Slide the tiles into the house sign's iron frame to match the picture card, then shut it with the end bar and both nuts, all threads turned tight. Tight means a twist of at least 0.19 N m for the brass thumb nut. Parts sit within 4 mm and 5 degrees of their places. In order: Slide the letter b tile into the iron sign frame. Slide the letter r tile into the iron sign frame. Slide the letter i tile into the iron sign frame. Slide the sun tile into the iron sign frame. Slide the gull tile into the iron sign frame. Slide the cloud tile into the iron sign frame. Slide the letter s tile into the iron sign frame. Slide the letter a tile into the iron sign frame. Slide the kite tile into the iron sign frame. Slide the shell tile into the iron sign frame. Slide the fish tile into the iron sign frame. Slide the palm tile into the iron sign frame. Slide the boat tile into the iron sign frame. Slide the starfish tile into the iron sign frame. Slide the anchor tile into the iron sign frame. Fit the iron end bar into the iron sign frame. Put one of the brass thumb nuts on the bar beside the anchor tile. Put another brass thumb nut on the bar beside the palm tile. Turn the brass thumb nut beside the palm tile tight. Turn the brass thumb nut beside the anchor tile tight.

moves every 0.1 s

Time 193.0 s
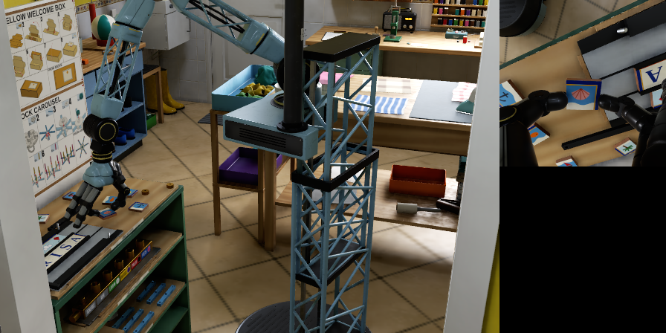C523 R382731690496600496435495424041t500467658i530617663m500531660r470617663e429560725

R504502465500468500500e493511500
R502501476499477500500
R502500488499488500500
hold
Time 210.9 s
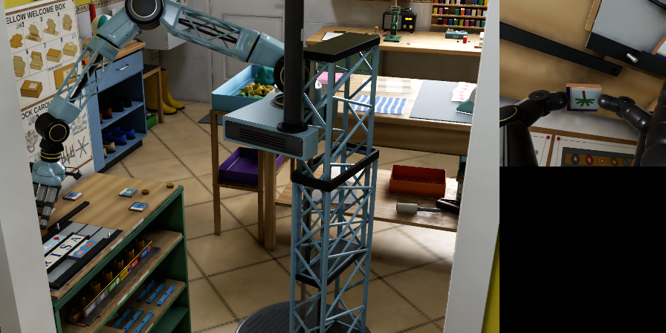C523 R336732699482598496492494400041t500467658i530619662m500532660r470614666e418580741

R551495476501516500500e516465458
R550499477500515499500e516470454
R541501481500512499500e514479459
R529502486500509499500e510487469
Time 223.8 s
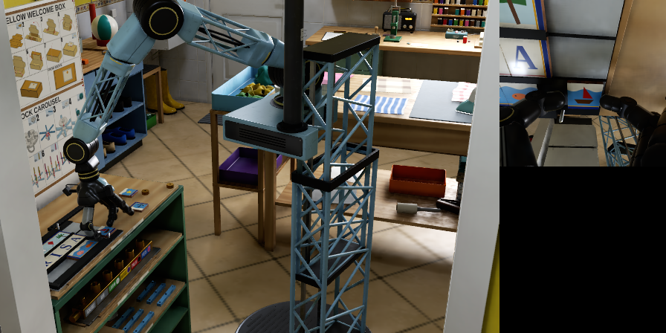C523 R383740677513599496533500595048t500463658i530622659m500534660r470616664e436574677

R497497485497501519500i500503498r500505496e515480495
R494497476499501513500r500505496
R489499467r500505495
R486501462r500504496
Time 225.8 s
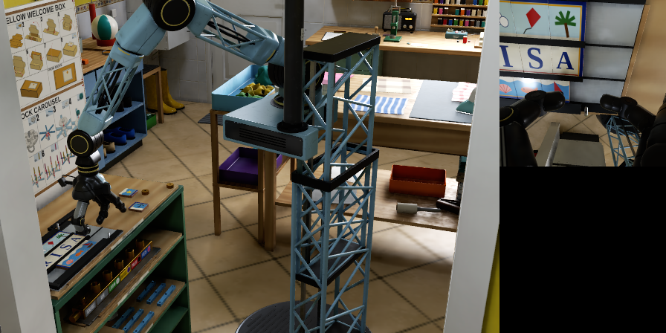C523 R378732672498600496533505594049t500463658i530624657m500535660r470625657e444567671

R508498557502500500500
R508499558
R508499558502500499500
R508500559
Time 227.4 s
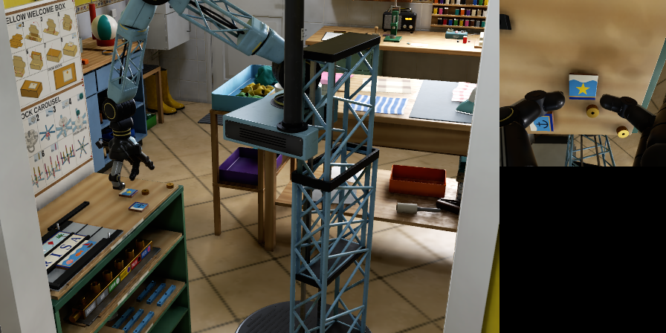C523 R389732749501600502534498594049t500463658i530624657m500535660r470625657e430559721

hold
R501507500
R501515500500499500500
R501518500
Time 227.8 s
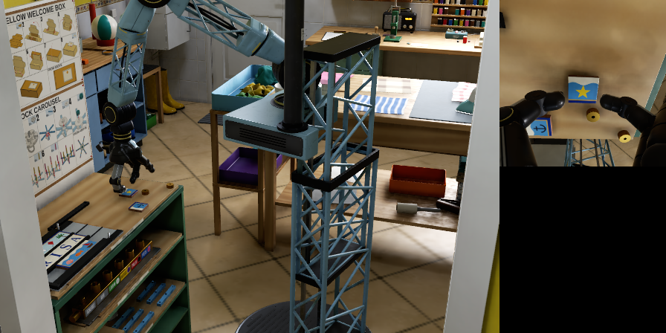C523 R389736749501600503533497594049t500463658i530624657m500535660r470625657e429561722

R501515500
R501510500
R500507500t500502500m500498500
R499504500t500505500m500495500
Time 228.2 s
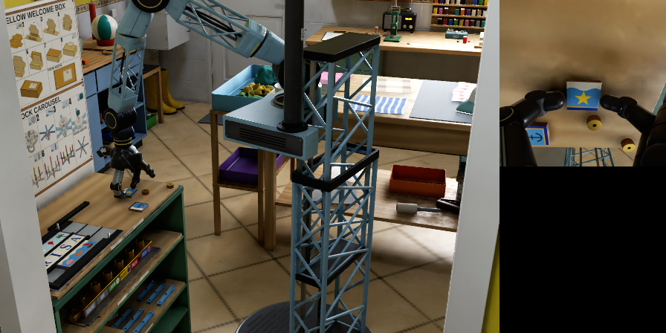C523 R389741749501600502533497594048t500463658i530624657m500534660r470625657e426564723

R500501500
Rm500495500
Rt500503500m500501500
Rt500502499m500498499r500499501
Ri500498501r500496503
R500496500i500497502m500497499r500495505
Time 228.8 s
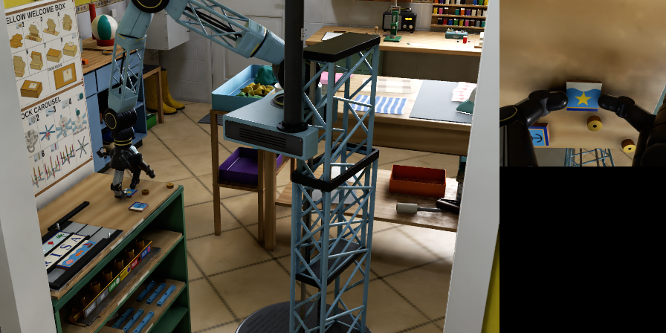C523 R389741749501600502533497594041t500467658i530624658m500532661r470624658e426565723

R500491500i500497502r500494505
R500485500i500495504
R501482498
R500486490r500498501
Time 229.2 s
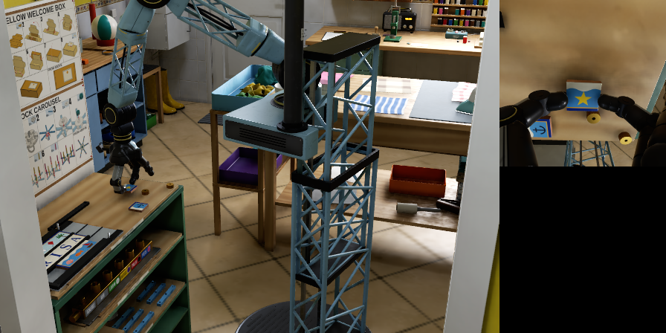C523 R389735749500600502533498594041t500467658i530619662m500532661r470618663e429560722

R498492479
R497495464e507499465
R496495452
R496495444
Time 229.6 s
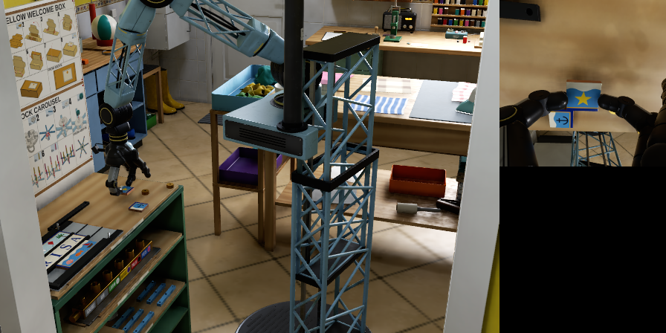C523 R388732735500600502533498594041t500467658i530617663m500532661r470616663e432559709

R496496442
R496497441
R496498440
R496499440
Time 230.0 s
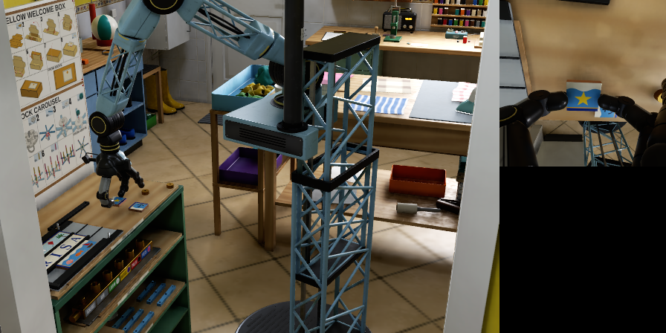C523 R386731710501600503533497594041t500467658i530617663m500532661r470616663e438560690

R496500441
R495500444
R496501448
R497502459
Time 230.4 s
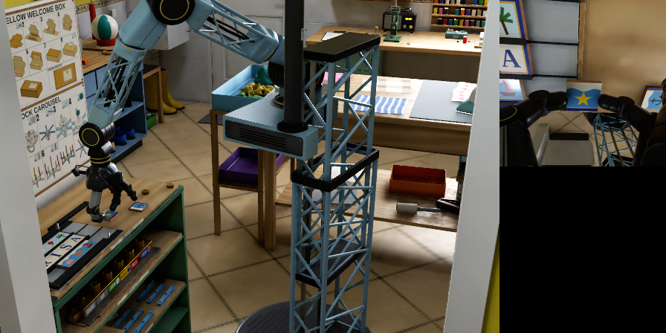C523 R384731686501600503533497594041t500467658i530617663m500532661r470616663e445564673

R498501471
R499501486
R500500495
hold
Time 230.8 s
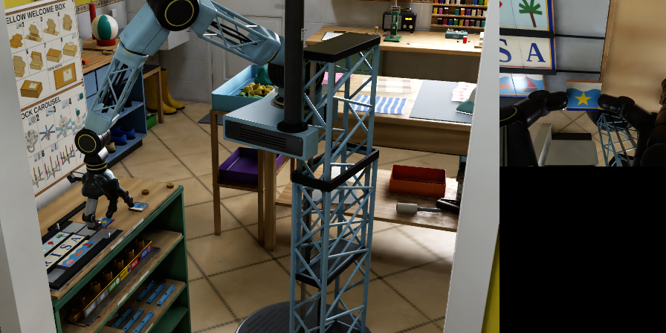C523 R384732678501600503533497594041t500467658i530617663m500532661r470616663e447566668

hold
R499507502501500503500
R499514503502500506500
R500515502502500506500
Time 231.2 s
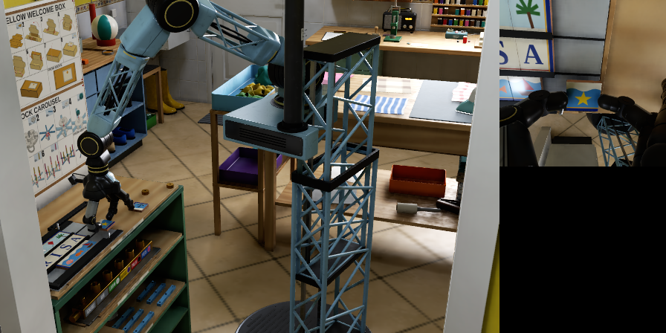C523 R383735679497600504533497594041t500467658i530617663m500532661r470616663e446568668

R500511501501500504500
R501508500501500502500r500501500
R501506500
hold
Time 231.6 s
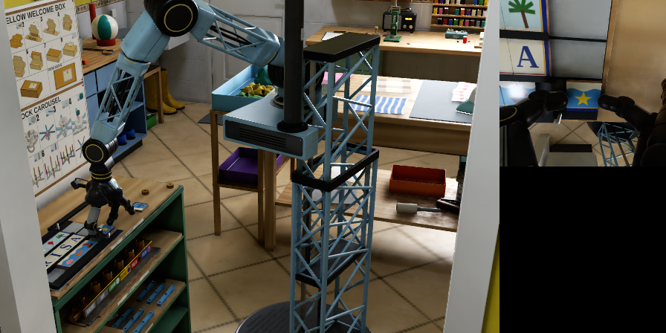C523 R383739679493600506533497594041t500467658i530617663m500532661r470618663e446570666

R501500500
R502499500
R503500499
R501500500498500496500
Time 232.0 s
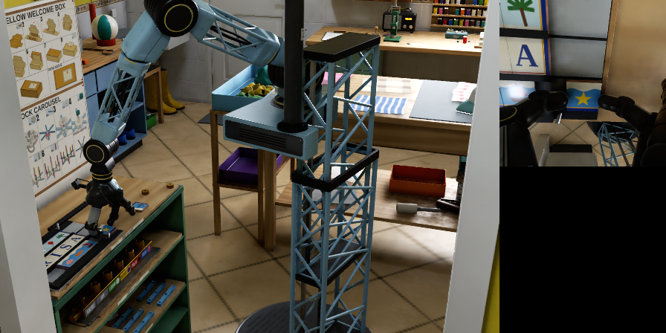C523 R384739678493600506533497594041t500467658i530617663m500532661r470618663e446570666

R499501501497500492500m500498499r500501499
R498501501t500501500m500499500r500500499
R499500499499500498500t500499500m500501500r500501500
R500499498
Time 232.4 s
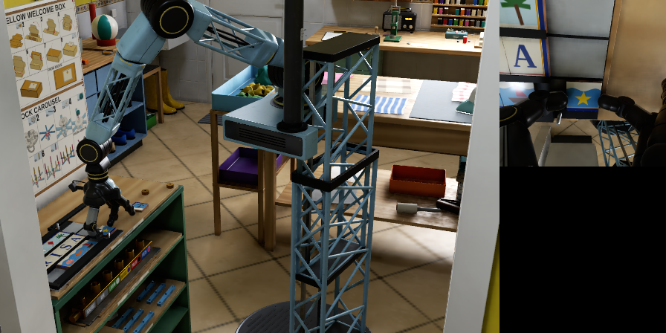C523 R384739678500600503533497594041t500467658i530617663m500532661r470617663e443571669

Rt500498500m500502500
Rt500497500i500501499m500502500r500501500
Rt500496500i500504497m500503500r500503497
Rt500497500i500506495m500502500r500505496
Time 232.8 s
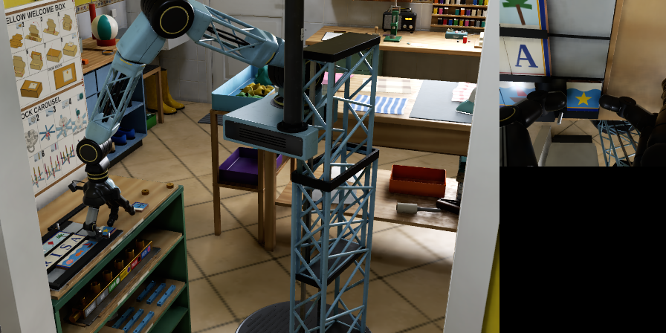C523 R384739678500600503533497594046t500465658i530618662m500534661r470619662e443571669

hold
R500500498498500500500i500504497r500504497
R498499494494500502500
R495498487492501503500i500501499
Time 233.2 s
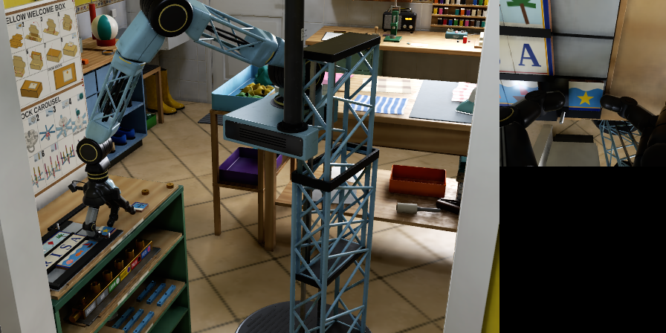C523 R383739677499600499533501594049t500463658i530625657m500535661r470624658e441570672

R491498476
R489499466498500500500r500501499
R487500460
R487500465i500503497
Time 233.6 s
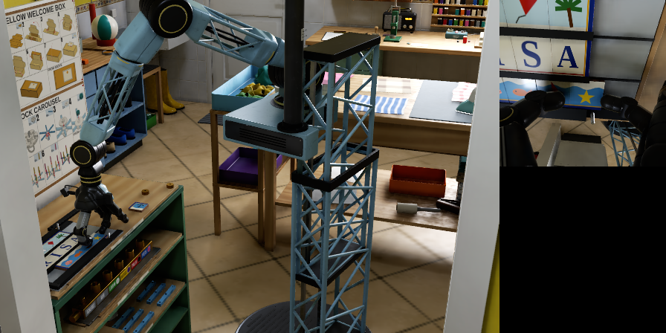C523 R379739664498600495534506594050t500463658i530620661m500536661r470623658e442572669

R490500473i500503497m500499500
R494500482r500502498
R497500492i500501500
Ri500501499
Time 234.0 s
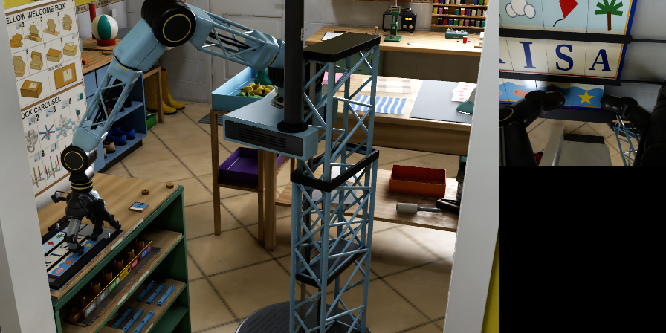C523 R375739656498600495534505594049t500463658i530620661m500535661r470623659e444576663

Ri500504497
Ri500504496
R500498500i500505495
R500494500i500503497
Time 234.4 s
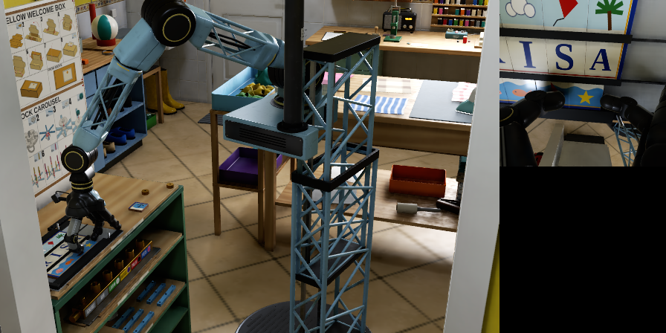C523 R376739656498600495534506594049t500463658i530621660m500535661r470623659e444575664

R500489500i500503497
R501484500
R502483504500497500500
R505489513500491499500
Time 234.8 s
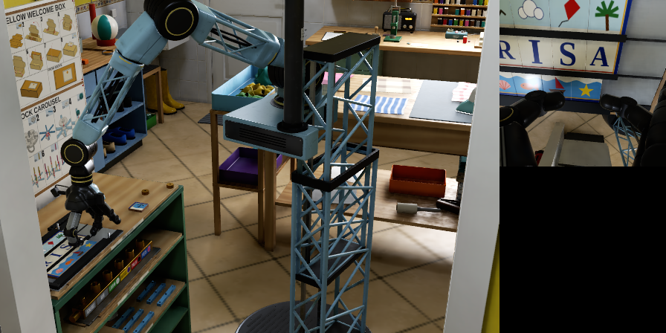C523 R376733656498600494532506595049t500463658i530621661m500535661r470623659e446571665

R509495525501484498500i500503497
R514498538501476497500
R518498547501469496500
R520498553502464495500i500503497e488487533
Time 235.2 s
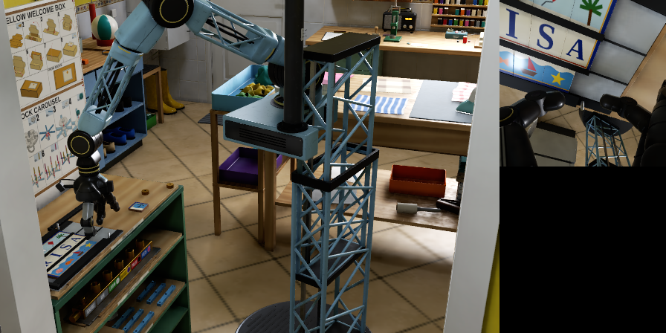C523 R381732670503600496499504600049t500463658i530619662m500535661r470623659e442565676

R522499555503463495500
R523500555504463496500i500503497
R523500556505462497500i500506494
R523500556505462497500
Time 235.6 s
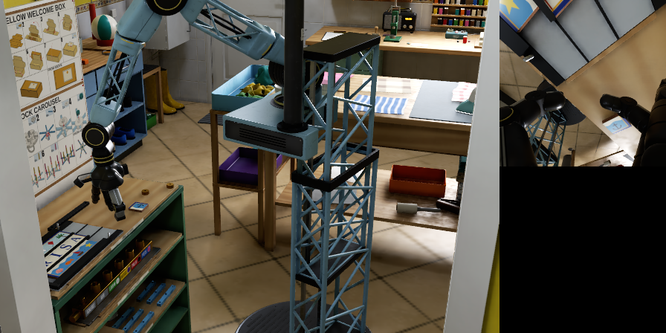C523 R391731694508600504446500584049t500463658i530618663m500535661r470623659e439560689

R523501553505463497500
R522502551505465498500
R519501545505469499500
R515501535504476500500
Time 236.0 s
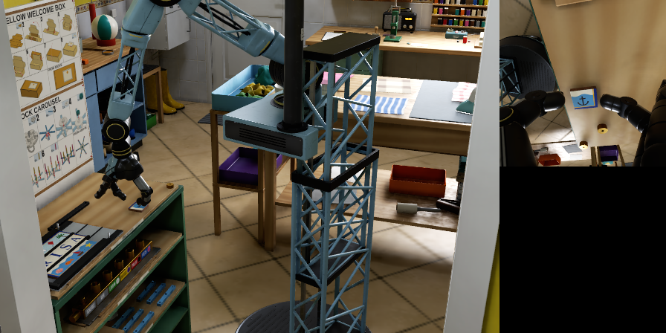C523 R400732716505599514411498546049t500463658i530619662m500535661r470623659e438556698

R510502523503485500500
R504501511502493500500
R501500503
hold
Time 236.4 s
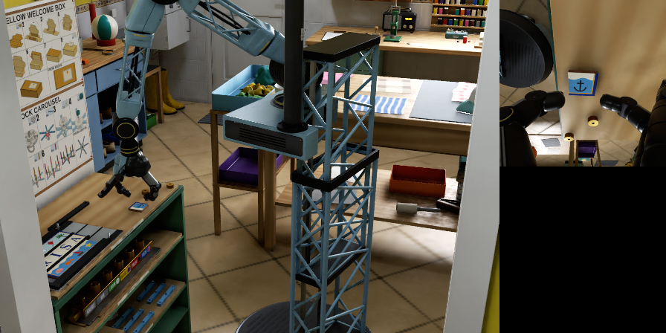C523 R402732722503598517405497532049t500463658i530619662m500535661r470623659e438555699

hold
R501508501500501500500
R501515501
R501518501
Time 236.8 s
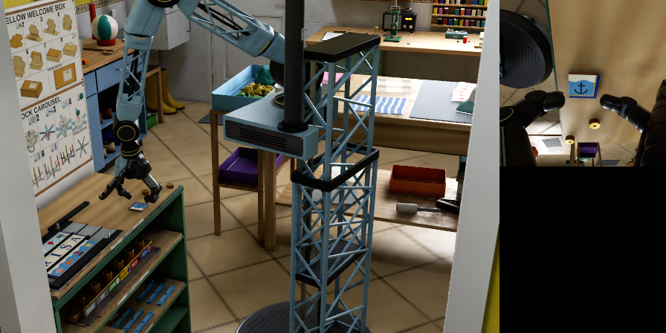C523 R403736722503598518406497533049t500463658i530619662m500535661r470623659e436558698

R500515500
R501511501
R501507501t500501499m500498499r500502498
R500503500t500505499m500495499
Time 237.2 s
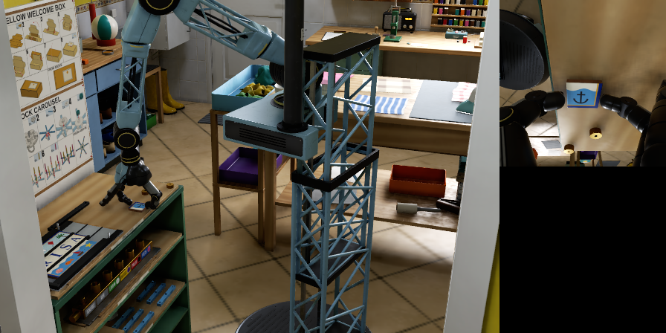C523 R403741722503598518406497533048t500463658i530619662m500535661r470623659e433562698

Rt500505500
R500500500t500504500m500495500
Rt500503500m500501500
Rm500498500
Rt500503499i500503497m500497499r500500499
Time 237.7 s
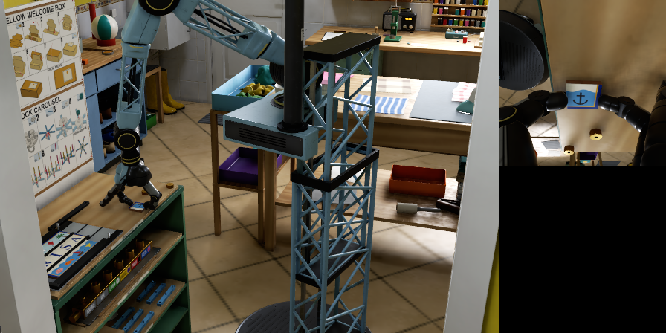C523 R403741722503598517406497533041t500467658i530619662m500532660r470622660e433562698

R500496500i500502499r500499501
R500491500i500501499r500498501
R500485500i500501499r500499500
R500482499500502500500
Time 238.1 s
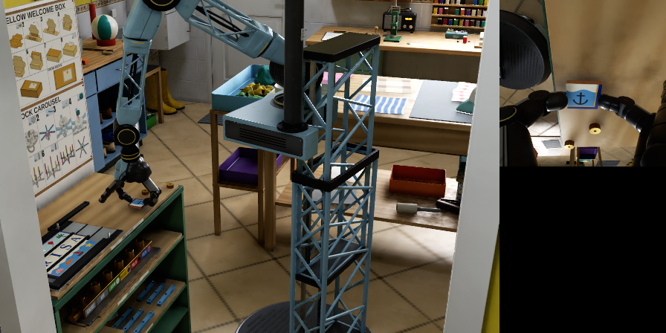C523 R403736722503598517406497534041t500467658i530619662m500532660r470618662e435559698

R497486493500508500500i500496503r500495503
R493491484500517500500
R487494473500527499500
R484494464500536499500i500497502r500498502
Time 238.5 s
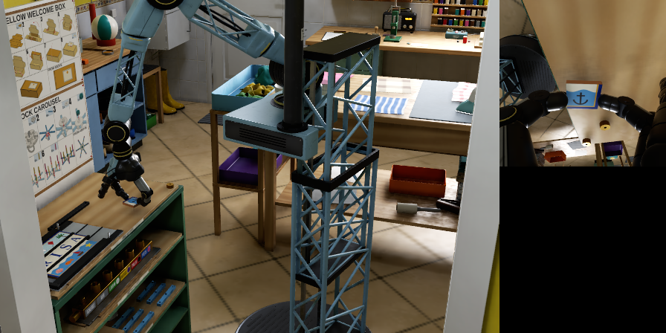C523 R399733714508598516420497560041t500467658i530615665m500532660r470614665e438558694

R481494459500542500500
R480496456500544501500
R480498456499545500500
R480499457499545500500
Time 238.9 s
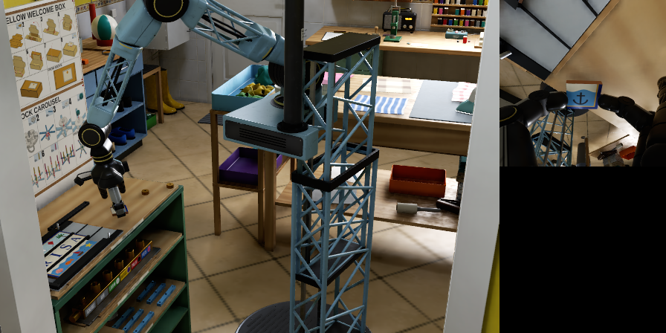C523 R391731695516598507475497597041t500467658i530613666m500532660r470613666e440563682

R481500460499543500500
R483501462499540501500
R486502470500532501500
R490502479500522500500
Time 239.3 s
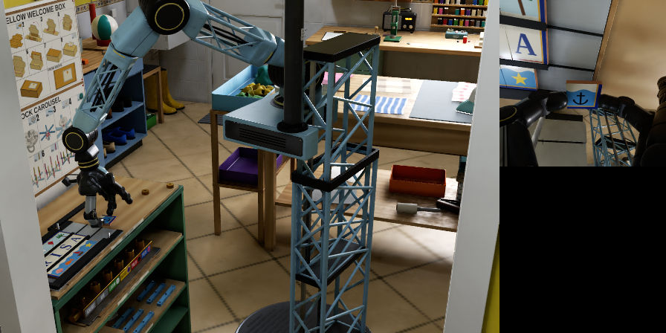C523 R384732680517598499527496596041t500467658i530613666m500532660r470613666e440570674

R495501489499511500500
hold
hold
hold
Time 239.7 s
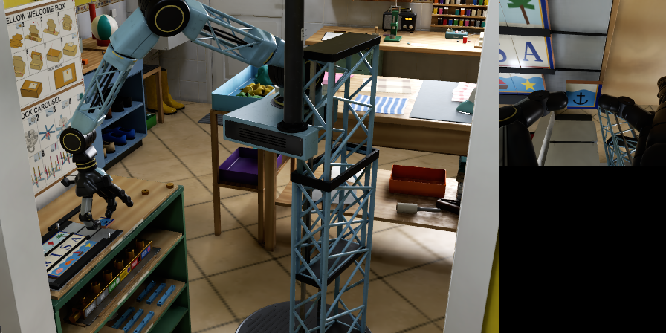C523 R383732678517598497533497594041t500467658i530613666m500532660r470613666e440571673

R501507501501499503500
R501513501502499506500m500497499
R502515501502500506500t500502500i500501499r500501499
R501512501501500504500r500502499
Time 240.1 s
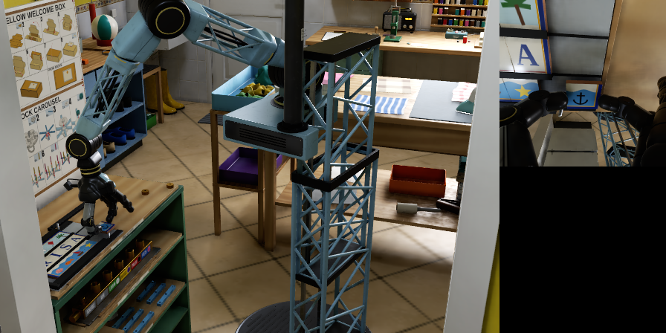C523 R384737679511599499533497594041t500467658i530614666m500532660r470613666e441572672

R501508501i500502498m500498499r500503498
R501505500
Ri500502499
Ri500502499r500501499
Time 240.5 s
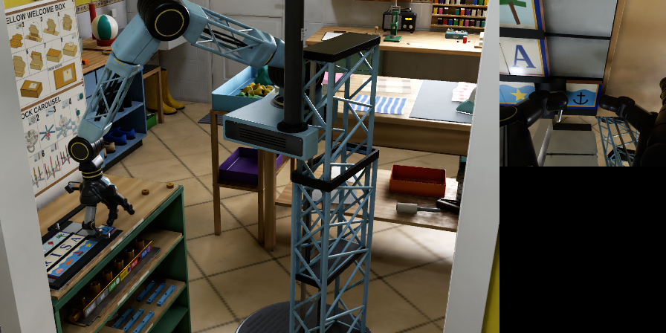C523 R384739679510600499533498595041t500467658i530616664m500532660r470616664e440573671

R501500500
R503500499t500501499r500501499
R502500500499500496500r500501499
R499501501498500493500
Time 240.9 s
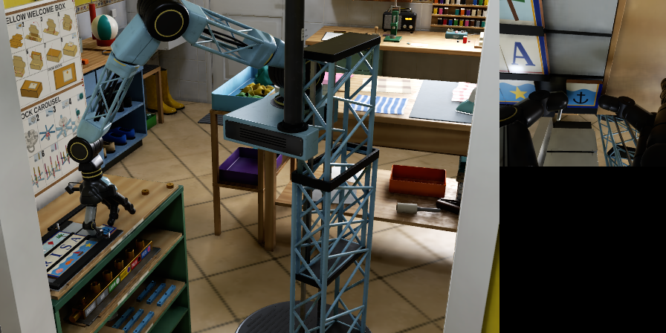C523 R384739678513599498533497595041t500467658i530617663m500532660r470617663e439574672

R498502501498500494500t500501500m500499500
R499500499t500500501m500501500r500499501
R500499498t500499500
Rt500498500m500502500
